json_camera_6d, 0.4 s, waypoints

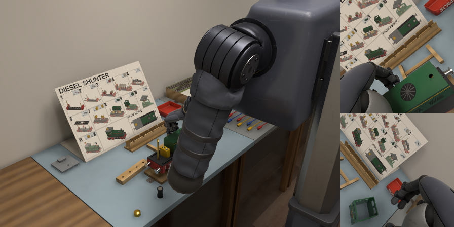R 181 -152 1351, 0 88 48, -93 -17 32, 32, tips 15 23 124, 24 70 125, 6 70 125, -10 40 66, -21 39 60. L 32 83 1221, -2 89 46, 74 32 -59, 45, tips 16 -16 124, 24 -75 126, 6 -76 125, -10 -42 56, -22 -42 51. Base. Camera 774, 0 -88 -48
{"right": {"position": [0.181, -0.152, 1.351], "rotation": [-0.366, 0.442, -0.819, -0.930, -0.175, 0.322], "gripper": 0.032, "thumb": [0.015, 0.023, 0.124], "index": [0.024, 0.070, 0.125], "middle": [0.006, 0.070, 0.125], "ring": [-0.010, 0.040, 0.066], "little": [-0.021, 0.039, 0.060]}, "left": {"position": [0.032, 0.083, 1.221], "rotation": [0.675, -0.328, 0.661, 0.737, 0.321, -0.594], "gripper": 0.045, "thumb": [0.016, -0.016, 0.124], "index": [0.024, -0.075, 0.126], "middle": [0.006, -0.076, 0.125], "ring": [-0.010, -0.042, 0.056], "little": [-0.022, -0.042, 0.051]}, "base": [0.000, 0.000, 0.000]}

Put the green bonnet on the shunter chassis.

{"right": {"position": [0.181, -0.152, 1.351], "rotation": [-0.367, 0.442, -0.819, -0.930, -0.175, 0.322], "gripper": 0.032, "thumb": [0.015, 0.023, 0.124], "index": [0.024, 0.070, 0.125], "middle": [0.006, 0.070, 0.125], "ring": [-0.010, 0.040, 0.066], "little": [-0.022, 0.039, 0.059]}, "left": {"position": [0.032, 0.092, 1.226], "rotation": [0.675, -0.329, 0.661, 0.738, 0.321, -0.594], "gripper": 0.030, "thumb": [0.017, -0.034, 0.121], "index": [0.023, -0.066, 0.123], "middle": [0.006, -0.067, 0.123], "ring": [-0.010, -0.042, 0.056], "little": [-0.022, -0.042, 0.051]}, "base": [0.000, 0.000, 0.000]}
